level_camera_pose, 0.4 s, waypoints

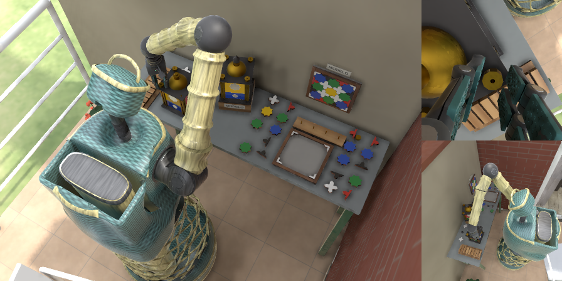R -321 1484 1160, 0 100 0, -99 0 -16, 28. Base. Camera 1678, -5 87 49, 100 6 0
R420871540500600500401500484028 B500500500

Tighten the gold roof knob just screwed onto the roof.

R419871540500600500449500414028
